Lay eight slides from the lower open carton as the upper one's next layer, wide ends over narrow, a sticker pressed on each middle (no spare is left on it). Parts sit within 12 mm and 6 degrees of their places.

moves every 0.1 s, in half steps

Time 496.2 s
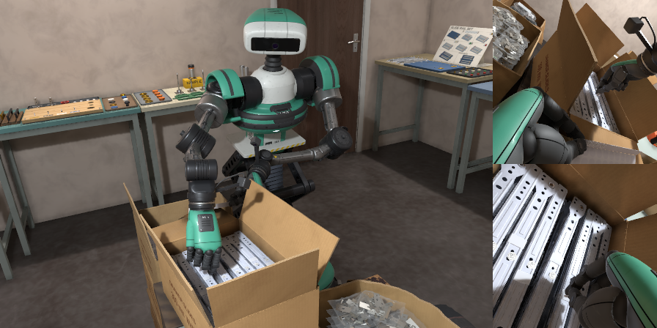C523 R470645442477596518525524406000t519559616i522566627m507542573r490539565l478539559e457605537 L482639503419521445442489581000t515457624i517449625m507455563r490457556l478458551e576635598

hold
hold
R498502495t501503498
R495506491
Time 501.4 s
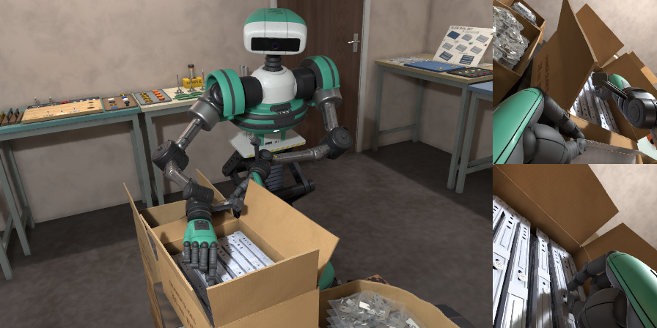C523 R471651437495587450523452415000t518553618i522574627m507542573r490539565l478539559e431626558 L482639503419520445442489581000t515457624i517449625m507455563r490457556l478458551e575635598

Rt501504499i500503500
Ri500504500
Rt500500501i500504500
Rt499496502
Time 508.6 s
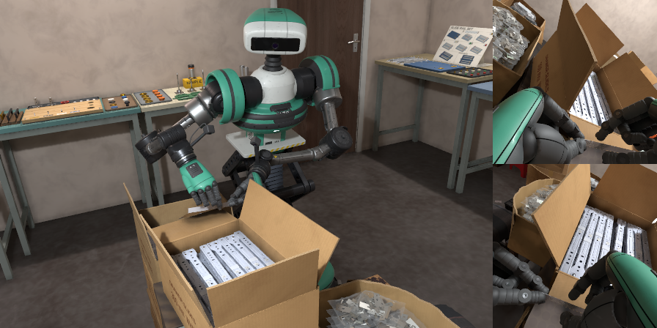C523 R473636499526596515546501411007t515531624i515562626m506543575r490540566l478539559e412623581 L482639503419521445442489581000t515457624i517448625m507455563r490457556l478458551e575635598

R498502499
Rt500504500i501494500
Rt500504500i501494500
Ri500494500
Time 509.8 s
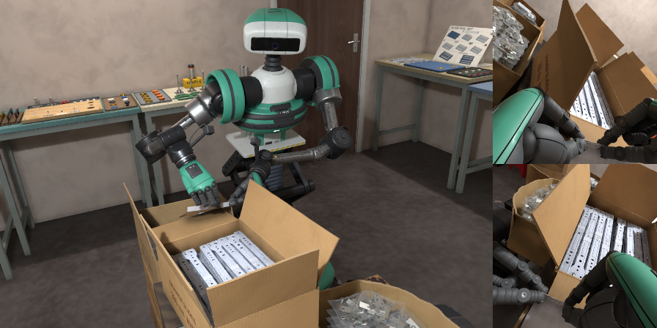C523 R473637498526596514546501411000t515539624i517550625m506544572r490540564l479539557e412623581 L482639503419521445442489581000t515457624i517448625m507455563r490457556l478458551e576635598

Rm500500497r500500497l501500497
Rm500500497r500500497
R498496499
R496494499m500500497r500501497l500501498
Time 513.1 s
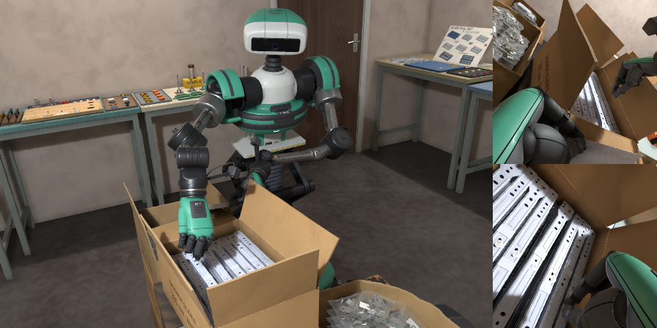C523 R465637440471595508534518408000t516539624i518550625m506545564r490542557l479541552e451604538 L483639503419520445442489581000t515456624i516448626m507455563r490457556l478458551e576635598

R497502497497500503500
hold
hold
hold
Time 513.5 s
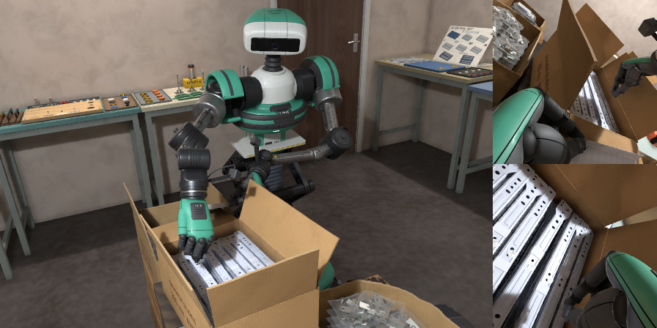C523 R465638440470595507534518408000t516539624i518550625m506545564r490542557l479541552e452604538 L482639503419521445442489581000t515456624i516448626m507455563r490457556l478458551e576635598

R501510498502500501500t501505498i500495498
R501518498504500501500t500501500i500499500
R501522496506500502500t500499500i500501500
R500522496506500502500t500499500i500501500
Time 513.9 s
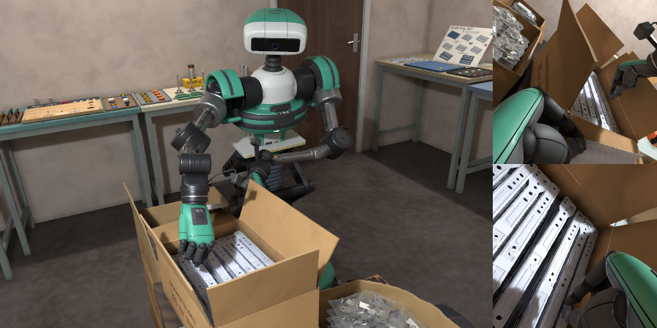C523 R465641439469595509534520408000t516538624i517551626m506545564r490542557l479541552e454604537 L482639503419521445442489581000t515456624i516448626m507455563r490457556l478458551e576635598

R501524496506500502500t500498500i500502500
R501522498506500502500t500497500i500502500
Rt500494500i499508500m500500502r500499502l500499501
Rt500488500i498514500m500499505r500499504l500499504
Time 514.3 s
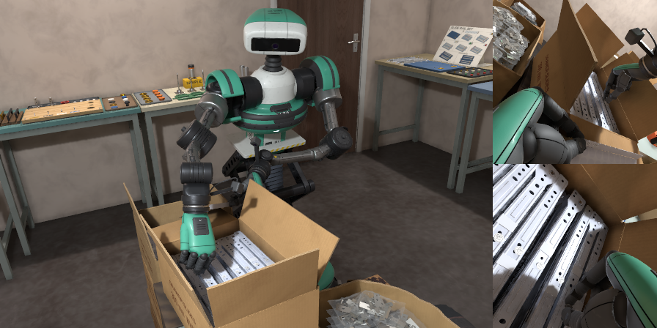C523 R465645439468594513533524409000t515535624i517554625m506545565r490542558l479541552e458602536 L482639503419521445442489581000t515456624i516448626m507455563r490457556l478458551e576635598

R500500500i498513500m500499507l500499503
Rt500494500
Rm500499503r500500502l500500502
R500498500t500501500m500500502r500500502
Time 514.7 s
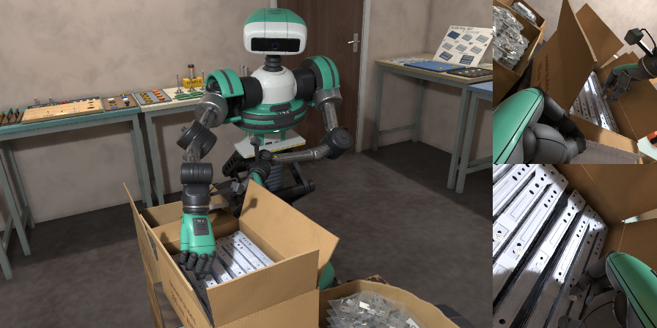C523 R465645438468594513533524409014t516526624i515567625m507543572r490541562l478540556e458602536 L482639503419521445442489581000t515456624i516448626m507455563r490457556l478458551e576635598

Rm500500502r500500502
Rr500500502l500500502
Ri501502500r500500502
hold
Ri501502500
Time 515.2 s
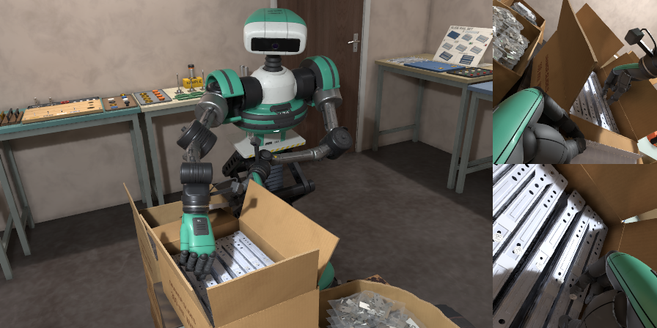C523 R465645438468594513533524409014t515526624i516568625m507543574r490541564l478540558e458602536 L482639503419521445442489581000t515456624i516448626m507455563r490457556l478458551e576635598

Ri501502500
Ri501502500
Ri501502500
Ri502503500
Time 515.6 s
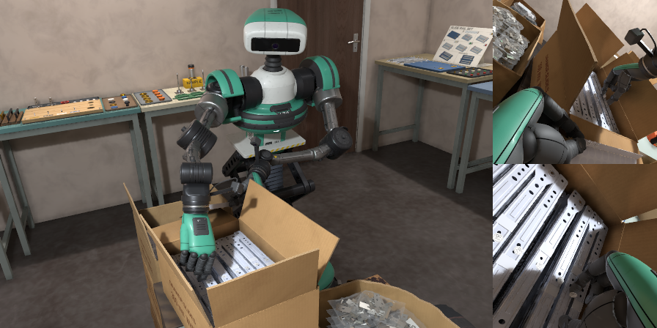C523 R465645438468594513533524409015t515526624i517571625m507543574r490541565l478540559e458602536 L482639503419521445442489581000t515456624i516448626m507455563r490457556l478458551e576635598

hold
Ri502503500
Ri502503500
Ri502503500
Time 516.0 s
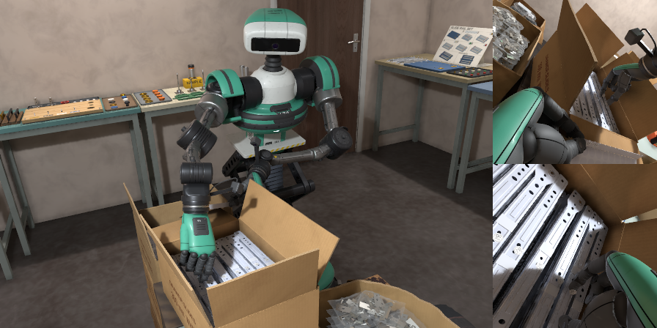C523 R465645438468594513533524409017t515526624i520574625m507543574r490541565l478540559e458602536 L482639503419521445442489581000t515456624i516448626m507455563r490457556l478458551e576635598

Ri501504500
Ri500504500
Ri500504500
hold
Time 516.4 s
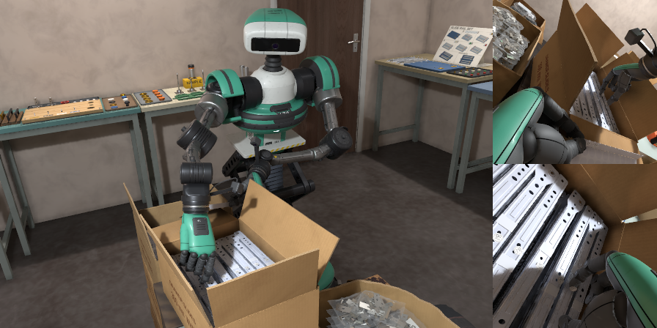C523 R465645438468594513533524409020t515526624i521579625m507543574r490541565l478540559e458602536 L482639503419521445442489581000t515456624i516448626m507455563r490457556l478458551e576635598

hold
hold
Rt499504501
Rt500510498
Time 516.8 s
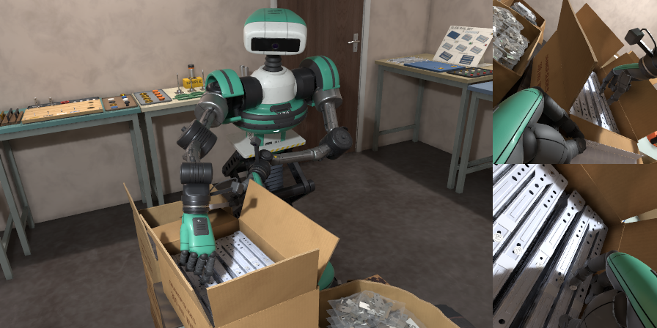C523 R465645438468594513533524409018t515528625i521580625m507543574r490541565l478540559e458602536 L482639503419521445442489581000t515456624i516448626m507455563r490457556l478458551e576635598

Rt501512497
Rt502512497
Rt502511496
Rt502511496
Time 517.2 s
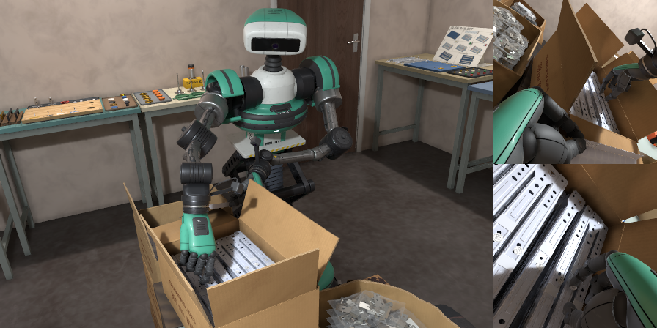C523 R465645438468594513533524409004t517543620i521580625m507543574r490541565l478540559e458602536 L482639503419521445442489581000t515456624i516448626m507455563r490457556l478458551e576635598

Rt502511495 Lt502475488i505526487
Rt502511495
Rt502510494
Rt502509494
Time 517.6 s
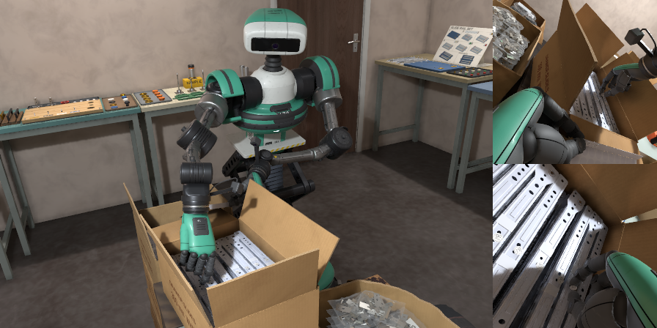C523 R465645438468594513533524409000t520556614i521580625m507543574r490541565l478540559e458602536 L482639503419521445442489581000t515456624i517447626m507455563r490457556l478458551e576635598

Rt502508495
Rt501506497
Ri500496500
Rt501504499i502498501
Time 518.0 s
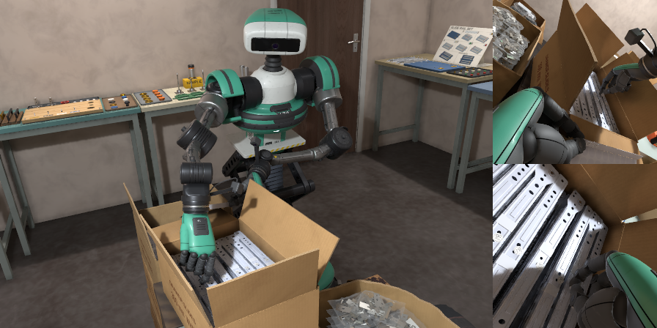C523 R465645438468594513533524409000t521563610i521578626m507543574r490541565l478540559e458602536 L482639503419521445442489581000t515456624i517447626m507455563r490457556l478458551e576635598

Rt501504499i502498501
Rt501504499i502498501
Rt500505497
Rt501506496i500498500
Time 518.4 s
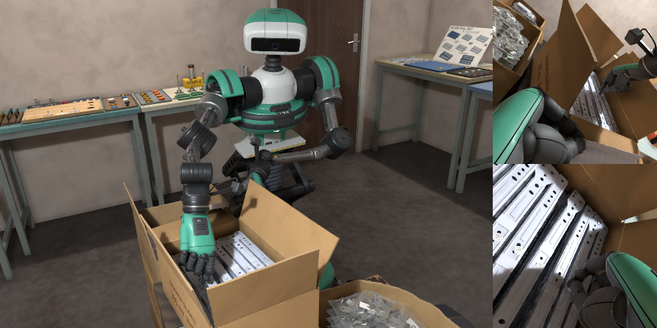C523 R465645438468594513533524409000t522567609i523576627m507544574r490541565l478540559e458602536 L482639503419521445442489581000t515456624i517447626m507455563r490457556l478458551e576635598

Rt501506496i500498500
hold
Ri499498500
hold
Rt500503496
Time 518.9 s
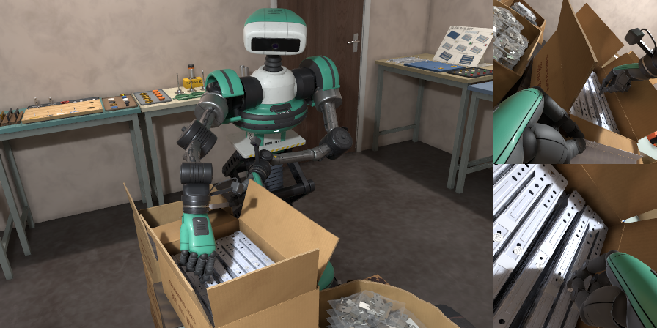C523 R465645438468594513533524409000t523569608i523576627m506544574r490541565l478540559e458602536 L482639503419521445442489581000t515456624i517447626m507455563r490457556l478458551e576635598

Rt500503497
Rt500502498i500498500
Rt499496502
Rt498493505
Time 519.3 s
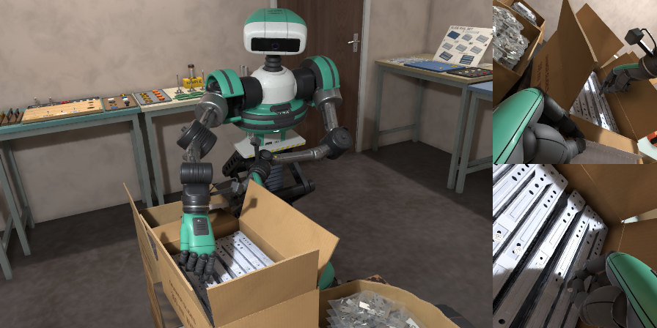C523 R465645438468594513533524409000t522568608i523575627m506544574r490541565l478540559e458602536 L482639503419521445442489581000t515456624i517447626m507455563r490457556l478458551e576635598

hold
Rt499494503i500498500
Rt499496502i500498500 Lt504475488
Rt499497502i500498500
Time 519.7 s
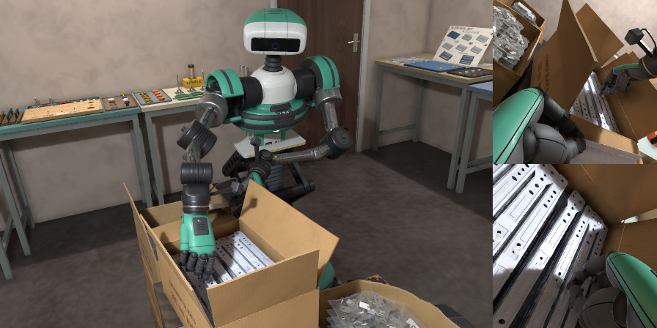C523 R465645438468594513533524409000t521561612i522573627m506543574r490541565l478540559e458602536 L482639503419521445442489581000t515456624i517447626m507455563r490457556l478458551e576635598

Rt499497503i500498500
Rt500498503i500498500
Rt500499502i500498500
Ri500498500
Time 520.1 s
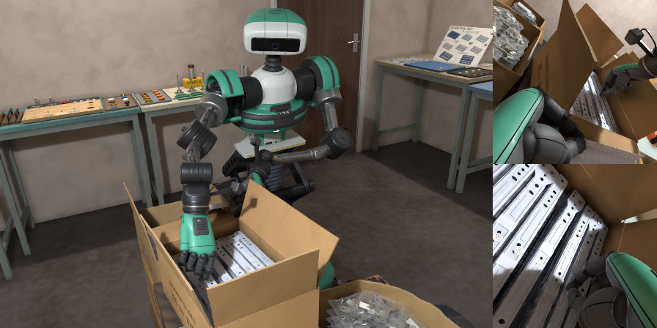C523 R465645438468594513533524409000t520559616i522570627m506543574r490541565l478540559e458602536 L482639503419521445442489581000t515456624i517447626m507455563r490457556l478458551e576635598

Rt500499501i500498500
Ri500498500
Ri500498500
Ri500498500
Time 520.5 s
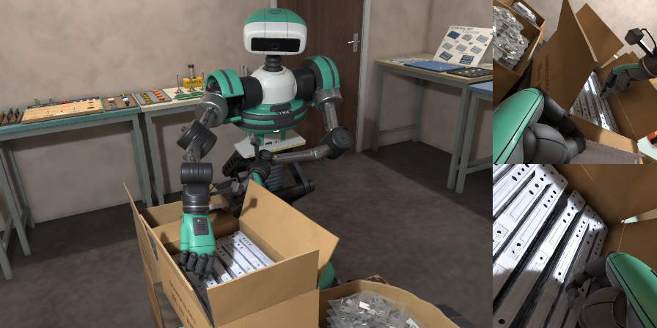C523 R465645438468594513533524409000t520558616i522568627m506543574r490541565l478540559e458602536 L482639503419521445442489581000t515456624i517447626m507455563r490457556l478458551e576635598

Ri500498500
Ri499498500
Ri499500500
Ri499496499
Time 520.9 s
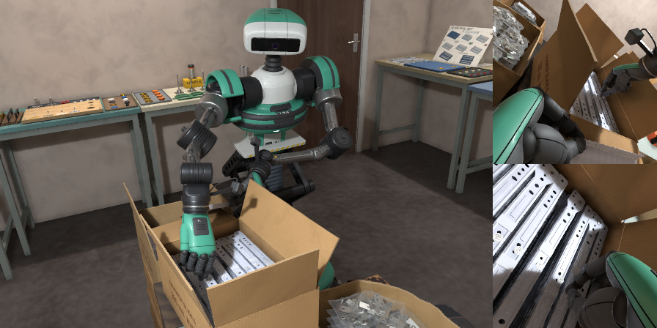C523 R465645438468594513533524409000t520558617i522567627m506543574r490541565l478540559e458602536 L482639503419521445442489581000t515456624i517447626m507455563r490457556l478458551e576635598

Ri499495499
hold
Rt499499501i499495499
hold
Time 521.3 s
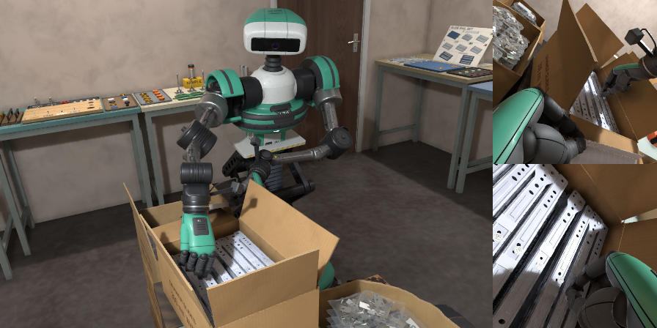C523 R465645438468594513533524409000t519557617i521563626m506543574r490541565l478540559e458602536 L482639503419521445442489581000t515456624i517447626m507455563r490457556l478458551e576635598

hold
Rt499500500i500497499
Ri500496499
Rt499501500
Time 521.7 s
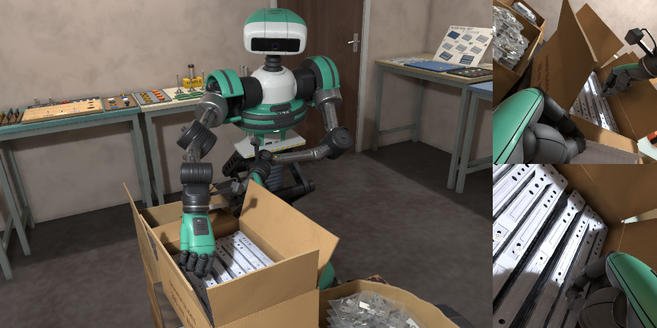C523 R465645438468594513533524409000t519556618i521562626m506543574r490541565l478540559e458602536 L482639503419521445442489581000t515456624i517447626m507455563r490457556l478458551e576635598

hold
hold
hold
Rt502507495i500497499
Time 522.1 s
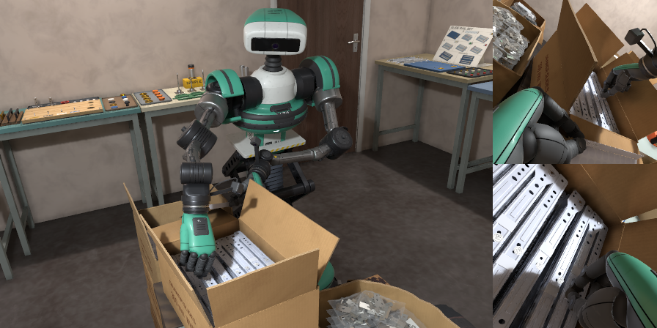C523 R465645438468594513533524409000t518555618i521561626m506543574r490541565l478540559e458602536 L482639503419521445442489581000t515456624i517447626m507455563r490457556l478458551e576635598

Rt502506496
Rt502507495
Rt503510493
hold
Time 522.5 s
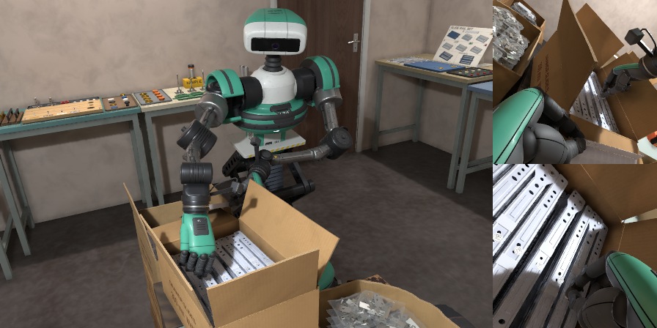C523 R465645438468594513533524409000t519558616i521563626m506543574r490541565l478540559e458602536 L482639503419521445442489581000t515456624i517447626m507455563r490457556l478458551e576635598

hold
Rt502507496
Rt501504498
Rt500503499
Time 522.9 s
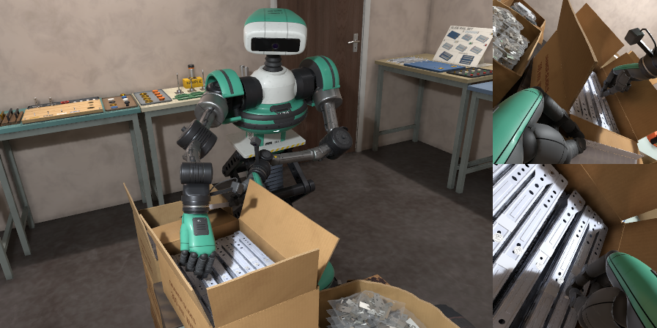C523 R465645438468594513533524409000t518559616i521565626m506543574r490541565l478540559e458602536 L482639503419521445442489581000t515456624i517447626m507455563r490457556l478458551e576635598

Rt500503499
hold
Rt501503498
R500500500
R500504496
R501506492
R502506490498500499500
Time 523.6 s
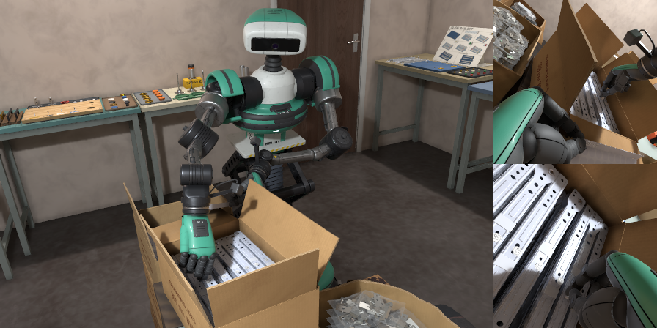C523 R465646437468594513533524409000t518558616i521565626m506543574r490541565l478540559e460601535 L482639503419521445442489581000t515456624i517447626m507455563r490457556l478458551e576635598

R503506488496500499500
R504506491489500496500
R501508492479500494500
R495510496468502489500
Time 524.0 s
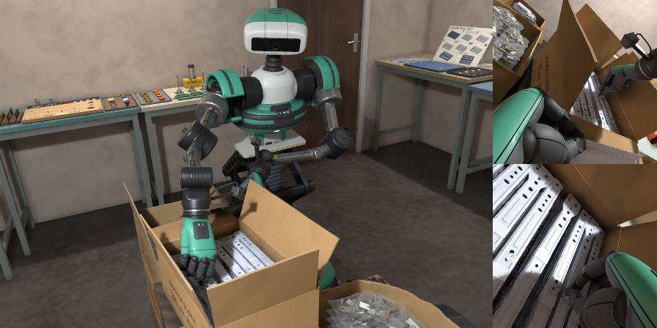C523 R465647435470595507534518408000t518558616i521564626m506543574r490541565l478540559e457605537 L483639503419520445442489581000t515456624i517447626m507455563r490457556l478458551e576635598

R494512498460502486500
R496512500455500484500
R497514501453500483500i499497499
R497514501455500482500i500496499
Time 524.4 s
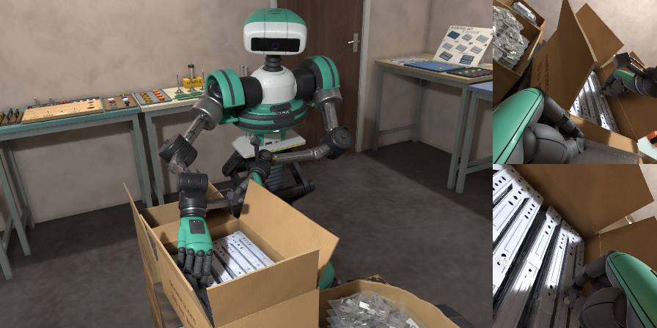C523 R465649434479595478534486407000t518558616i521564626m506543574r490541565l478540559e439617547 L482639503419521445442489581000t515456624i517447626m507455563r490457556l478458551e576635598

R497512501461500484500i500496499
R500510500468500487500
R500508500474500490500
R500506500485500494500
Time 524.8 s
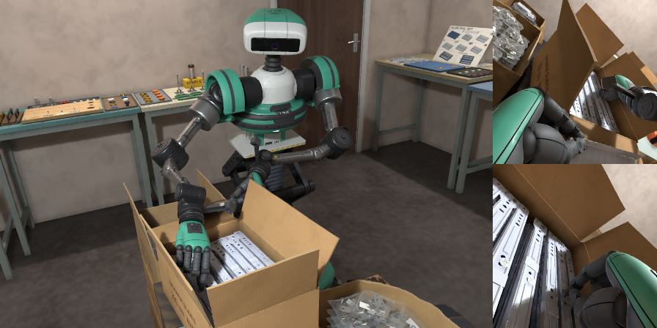C523 R466650433489588454531459414000t518558616i521565626m506543574r490541565l478540559e432623555 L482639503419521445442489581000t515456624i517447626m507455563r490457556l478458551e576635598

hold
hold
Rt499495502
hold
